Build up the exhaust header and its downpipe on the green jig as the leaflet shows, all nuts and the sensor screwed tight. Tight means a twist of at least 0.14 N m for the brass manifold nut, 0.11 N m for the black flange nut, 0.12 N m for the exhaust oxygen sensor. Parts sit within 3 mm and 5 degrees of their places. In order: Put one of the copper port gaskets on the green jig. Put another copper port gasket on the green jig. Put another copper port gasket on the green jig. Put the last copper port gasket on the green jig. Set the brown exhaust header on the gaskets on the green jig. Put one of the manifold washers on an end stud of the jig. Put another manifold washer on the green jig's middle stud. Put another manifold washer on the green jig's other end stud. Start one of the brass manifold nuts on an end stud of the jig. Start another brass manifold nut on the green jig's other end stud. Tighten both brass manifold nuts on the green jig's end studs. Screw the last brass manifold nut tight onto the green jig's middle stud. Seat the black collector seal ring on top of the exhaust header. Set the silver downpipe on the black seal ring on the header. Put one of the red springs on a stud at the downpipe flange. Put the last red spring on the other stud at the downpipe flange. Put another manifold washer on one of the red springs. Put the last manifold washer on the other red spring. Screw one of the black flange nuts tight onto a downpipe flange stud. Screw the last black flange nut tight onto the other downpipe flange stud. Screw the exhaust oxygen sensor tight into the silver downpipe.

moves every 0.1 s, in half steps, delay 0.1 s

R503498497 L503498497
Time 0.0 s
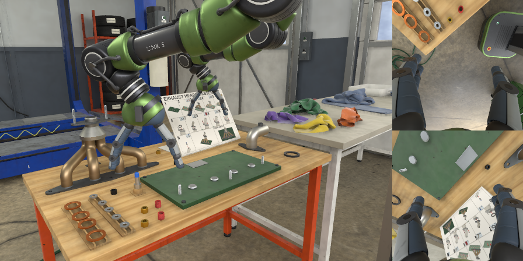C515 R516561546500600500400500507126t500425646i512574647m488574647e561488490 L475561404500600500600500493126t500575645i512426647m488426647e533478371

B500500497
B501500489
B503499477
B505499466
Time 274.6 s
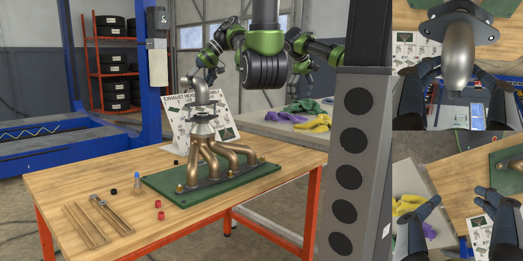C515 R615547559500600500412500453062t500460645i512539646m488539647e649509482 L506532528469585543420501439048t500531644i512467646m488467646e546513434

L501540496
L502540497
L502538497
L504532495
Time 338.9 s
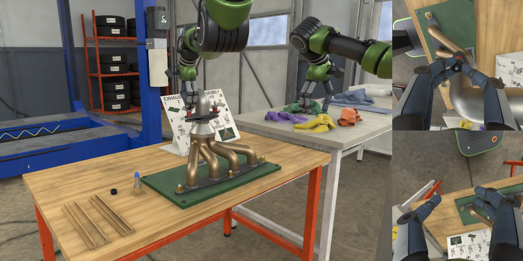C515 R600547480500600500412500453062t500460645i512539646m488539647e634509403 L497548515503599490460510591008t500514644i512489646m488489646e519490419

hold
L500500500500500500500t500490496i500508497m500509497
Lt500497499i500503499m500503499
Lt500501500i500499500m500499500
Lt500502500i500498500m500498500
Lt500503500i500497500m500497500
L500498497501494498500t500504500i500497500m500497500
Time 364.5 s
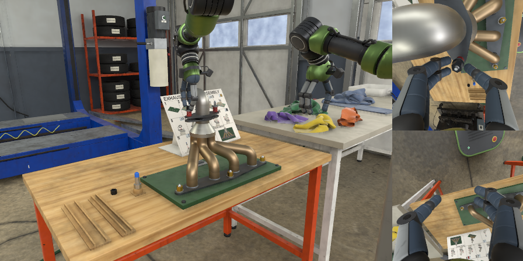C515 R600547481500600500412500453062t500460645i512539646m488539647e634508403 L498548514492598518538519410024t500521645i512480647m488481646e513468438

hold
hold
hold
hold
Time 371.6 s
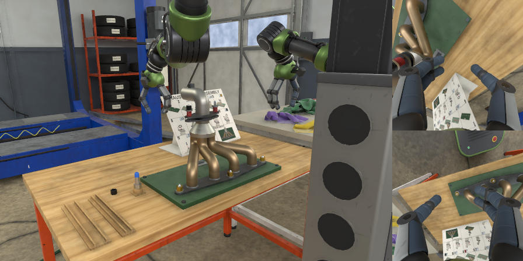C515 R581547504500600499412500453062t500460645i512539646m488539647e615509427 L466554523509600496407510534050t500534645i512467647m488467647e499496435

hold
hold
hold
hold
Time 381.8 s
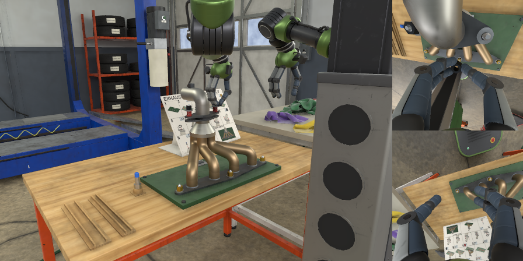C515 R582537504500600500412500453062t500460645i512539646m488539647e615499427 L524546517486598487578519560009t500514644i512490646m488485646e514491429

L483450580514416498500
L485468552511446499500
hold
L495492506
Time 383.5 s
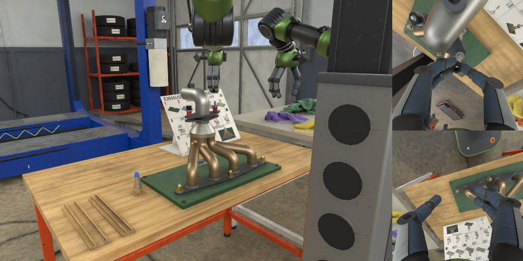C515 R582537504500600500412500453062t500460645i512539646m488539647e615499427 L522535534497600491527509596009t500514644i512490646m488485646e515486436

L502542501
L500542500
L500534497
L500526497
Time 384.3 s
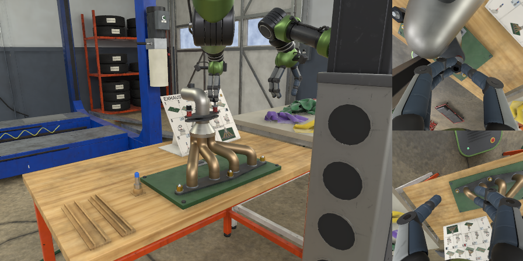C515 R582537504500600500412500453062t500460645i512539646m488539647e615499427 L522545535495599491527510596009t500513644i512490646m488485646e515486436

L501508496500530500500
L501504496499562502500
L504502495496596502500
L505500494492620504500
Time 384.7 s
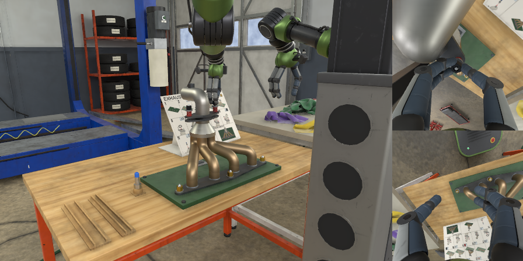C515 R582537504500600500412500453062t500460645i512539646m488539647e615499427 L522547535494599491538510592009t500514645i512490646m488486646e515486437

L505500494491634505500
L505500494491642508500
L505498491494644508500
L505498491495646506500
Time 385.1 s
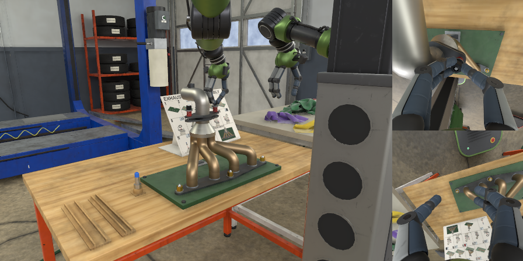C515 R582537504500600500412500453062t500460645i512539646m488539647e615499427 L523547535485599494586516549009t500514644i512490646m488486646e513481443

L500498490496646502500
L499498489495646496500
L497498490495644496500
L495498491497644498500
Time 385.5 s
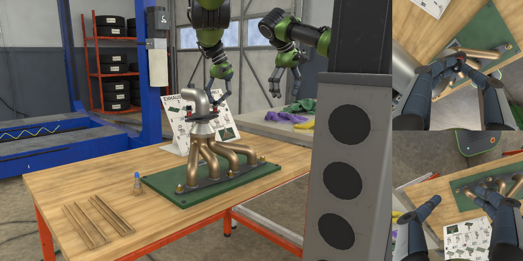C515 R582537504500600500412500453062t500460645i512539646m488539647e615499427 L523547534481598504597519484009t500513644i512490646m488486646e514474450

L495498491498644499500
L493498492497644500500
L493498492497644500500
L492498494499642502500
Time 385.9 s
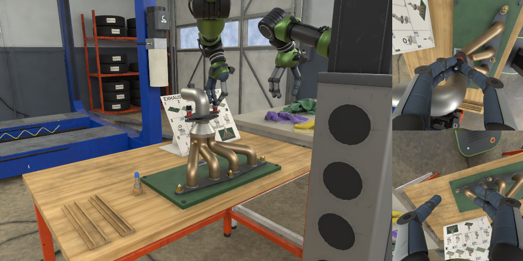C515 R582537504500600500412500453062t500460645i512539646m488539647e615499427 L523547534492598516551518416009t500513644i512490646m488486646e515467456

L492498494499634502500
L492498497500616503500
L495498496500582503500
L495498496
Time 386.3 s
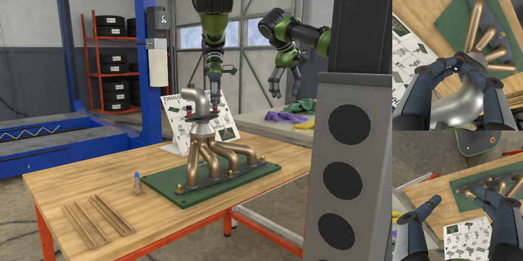C515 R582537504500600500412500453062t500460645i512539646m488539647e615499427 L522547533504599517482517403009t500513644i512490646m488486646e517464458

hold
hold
hold
hold
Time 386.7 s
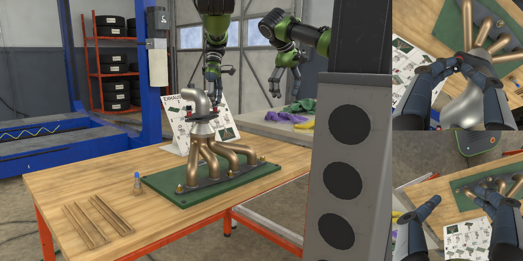C515 R582537504500600500412499453062t500460645i512539646m488539647e615499427 L522547533507599516463517409008t500513644i512490646m488486646e518465458

L500498497500500500500t500491497i500508497m500510496
Lt500497499i500503499m500503499
Lt500501500i500499500m500499500
Lt500502500i500498500m500498500
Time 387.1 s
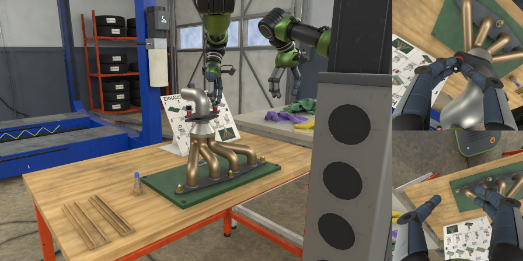C515 R582537504500600500412500453062t500460645i512539646m488539647e615499427 L522547533507599515463517409009t500513645i512489647m488485646e518465458

Lt500503500i500497500m500497500
L498496499500494500500t500504500i500496500m500496500
L500490497500466500500t500505500i500492499m500496499
L501484496500432500500i500492500m500498500
L504486495502394501500t500502501i500494500
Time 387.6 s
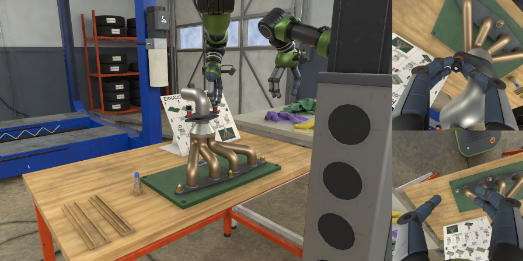C515 R582537504500600500412500453062t500460645i512539646m488539647e615499427 L522547533506599515466517407019t500518645i512484647m488480646e518464458

L504490495500368500500i500498500
L505494497500350500500i500501500m500501500
L502496497498344499500
L504498498498340499500
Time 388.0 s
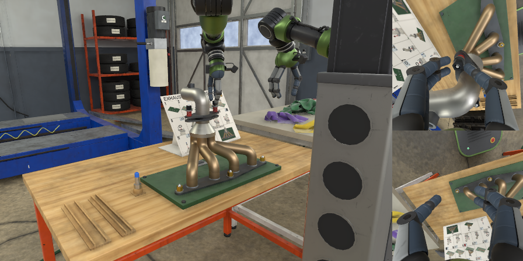C515 R582537504500600500412500453062t500460645i512539646m488539647e615499427 L523546534497598517516518403024t500521645i512479647m488479647e516466457

L503498500500340500500
L503498500502340501500
L503498500502340504500
L502498501502340504500
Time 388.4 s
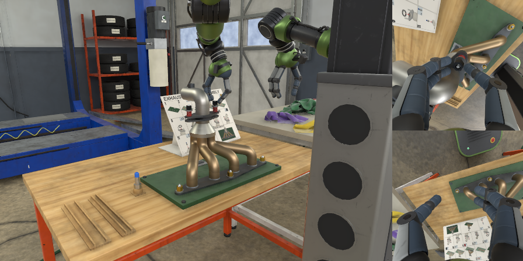C515 R582537504500600500412499453062t500460645i512539646m488539647e615499427 L523546534483598507588519457023t500521646i512480647m488480646e514472452

L502498501500340503500
L499502502502340501500
L496506502503342500500
L496510502503354500500
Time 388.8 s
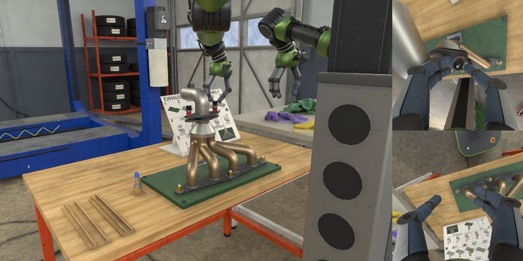C515 R582537504500600500412499453062t500460645i512539646m488539647e615499427 L523545535481598491590521538023t500521646i512480647m488481646e514478447

L496510502503374500500
L497510500503412500500i500497501
hold
L500500497i500497501
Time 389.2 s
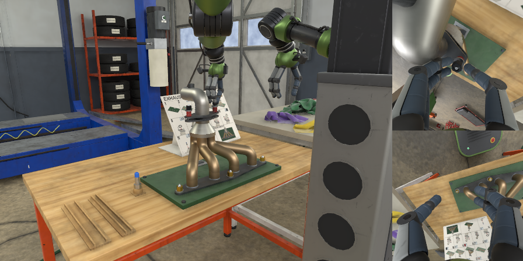C515 R582537504500600500412499453062t500460645i512539646m488539647e615499427 L522547535491598481543521588022t500521646i512482646m488481646e515480444

Li500499500
hold
hold
L502498497t500495500i500505500m500503501
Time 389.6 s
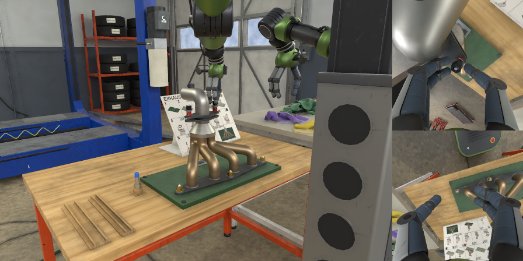C515 R582537504500600500412500453062t500460645i512539646m488539647e615499427 L522547535493598481535520592023t500521646i512480647m488481646e515481443

L502498497500502500500i500506500m500504500
Lt500495500m500505500
Lt500495500i500506500m500506500
Lt500495500i500506500m500501500
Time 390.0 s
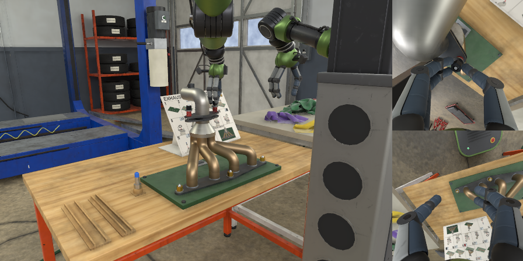C515 R582537504500600500412500453062t500460645i512539646m488539647e615499427 L523547535493598481536520591014t500515646i512485647m488484647e515481443

Lt500498499i500502499m500501499
Lt500493496i500506497m500506497
L500500497502504501500t500487494i500510495m500511496
L502498497502532501500t500486494i500511495m500512496
L504498495500568500500
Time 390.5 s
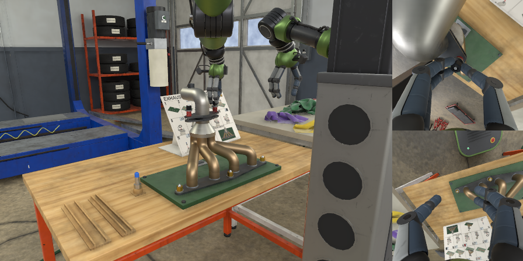C515 R582537504500600500412500453062t500460645i512539646m488539647e615499427 L523548535492598481537520591010t500513645i512487646m488486646e515481443

L503498492500606500500
L503498492500632500500i500510496
L503498490500648500500t500485494i500511496m500511496
L503498490501656498500
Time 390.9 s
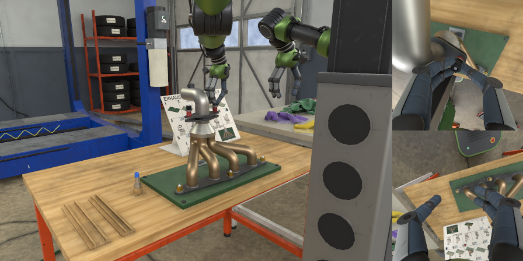C515 R582537504500600500412499453062t500460645i512539646m488539647e615499427 L523548535483598488578521559009t500513645i512487646m488486646e515480445

L500498490499660494500
L497498490499660492500
L496498489496660492500
L495498491498660493500
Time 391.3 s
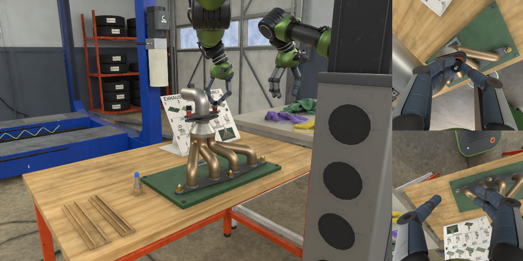C515 R582537504500600500412500453062t500460645i512539646m488539647e615499427 L523548534481598504596519481009t500513645i512488646m488487646e514476449

L493498492495660496500
L493498492497660498500
L492498494497658500500
L492498494497656500500
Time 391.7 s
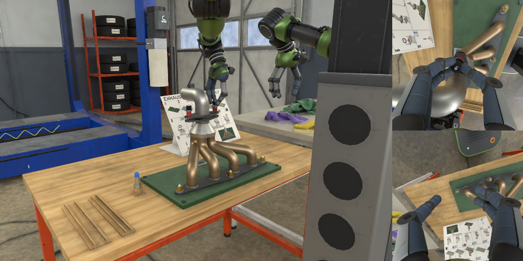C515 R582537504500600500412500453062t500460645i512539646m488539647e615499427 L523548533492598516550518415009t500513645i512488646m488487646e515468456

L492498494499646502500
L491498495499628502500
L494498495499590502500
hold
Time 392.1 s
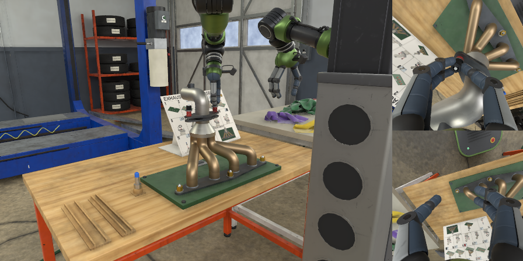C515 R582537504500600500412500453062t500460645i512539646m488539647e615499427 L522548533505598517478517404009t500513645i512488646m488487646e517464458

hold
hold
hold
hold
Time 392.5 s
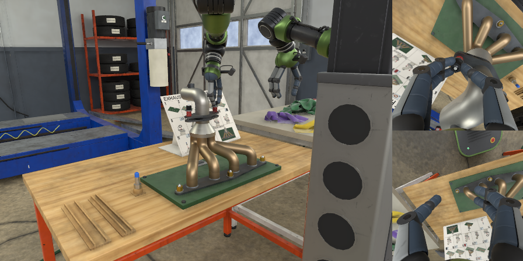C515 R582537504500600500412500453062t500460645i512539646m488539647e615499427 L522548533507599515464517408009t500513645i512487646m488487646e518464458

L498498496500502500500t500489495i500508497m500508497
Lt500496499i500503499m500503499
Lt500501500i500499500m500499500
Lt500502500i500498500m500498500
L500496497t500503500i500497500m500497500
L500496497500494500500t500504500i500496500m500496500
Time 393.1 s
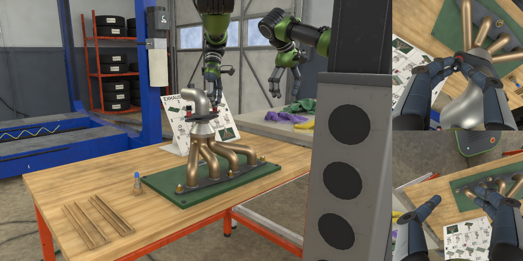C515 R582537504500600500412500453062t500460645i512539646m488539647e615499427 L522548533507599515463517409012t500514645i512485647m488485647e518464458

L502490497500466500500t500506500i500495500m500495500
L502484497502430501500m500495500
L505486497502392501500m500498500
L505490497500366500500
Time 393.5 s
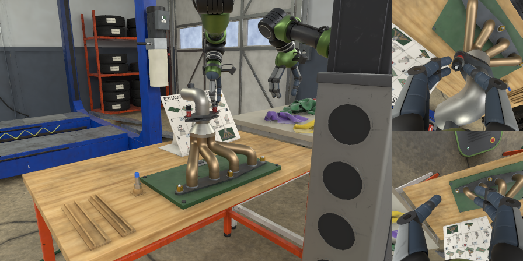C515 R582537504500600500412500453062t500460645i512539646m488539647e615499427 L522547533505599516476517404023t500520645i512480647m488480647e517464458

L505494497498350499500i500501500m500501500
L504496498498342499500i500501500
L504498498498340499500
L506498499500340500500
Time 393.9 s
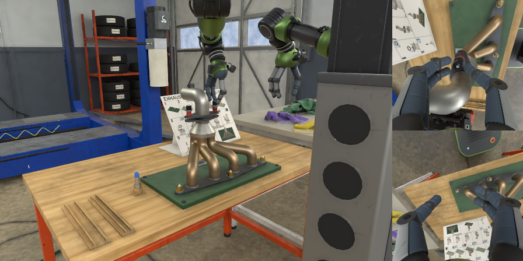C515 R582537504500600500412499453062t500460645i512539646m488539647e615499427 L523546534492598515547518413024t500521645i512480647m488480647e515467456

L506498499502340501500
L504496501502338504500
L503498500502338504500
L502498501500338503500
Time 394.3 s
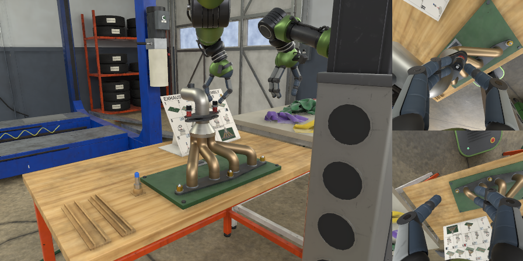C515 R582537504500600500412500453062t500460645i512539646m488539647e615499427 L523546534481598504596519478024t500521645i512480647m488480647e514474450

L499502502502340501500
L498504503503342500500
L498510503503354500500
L499510502503372500500i500499500
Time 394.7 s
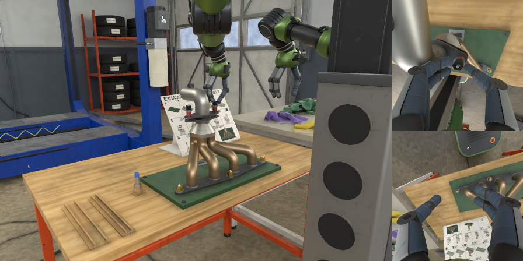C515 R582537504500600500412499453062t500460645i512539646m488539647e615499427 L523546535483598487579521558023t500521645i512481647m488480646e514479445

L500510500503410500500
L500504500i500498500
hold
hold
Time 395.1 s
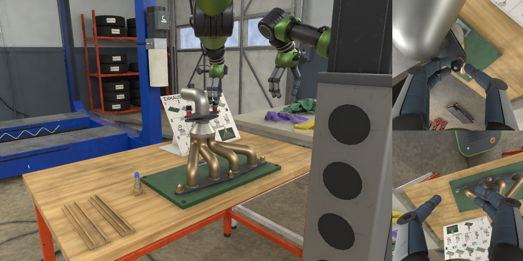C515 R582537504500600500412500453062t500460645i512539646m488539647e615499427 L523548535493598481534520592024t500521645i512480647m488480646e515481443

hold
hold
L498498496500504500500t500496500i500504500m500504500
L498498496500506500500i500505500m500505500
Lt500496500i500505500
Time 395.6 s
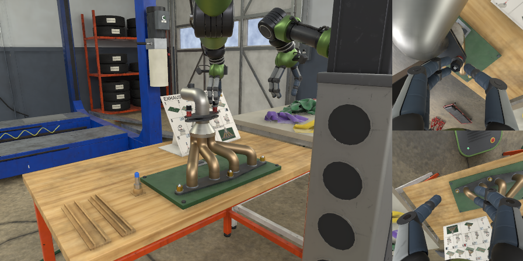C515 R582537504500600500412500453062t500460645i512539646m488539647e615499427 L523548535493598481533520592021t500519645i512481647m488482647e516481443

Lt500495500i500505500m500502500
Li500505500m500499500
Lt500495500i500501500m500499500
Lt500497499i500503499m500504499
L500498497500506500500t500493496i500507497m500509497
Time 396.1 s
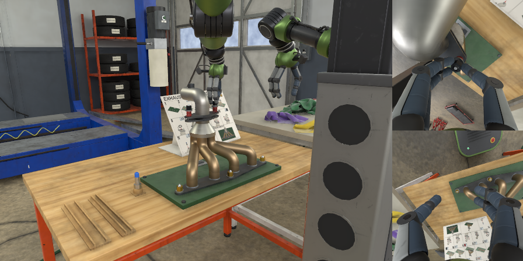C515 R582537504500600500412500453062t500460645i512539646m488539647e615499427 L523548535493598481535520592014t500515646i512485647m488483647e515481443

L501498496500532500500t500490495i500510496m500511496
L502498494500568500500
L503498492500606500500t500490496i500509497m500509497
L503498492500634500500m500509497
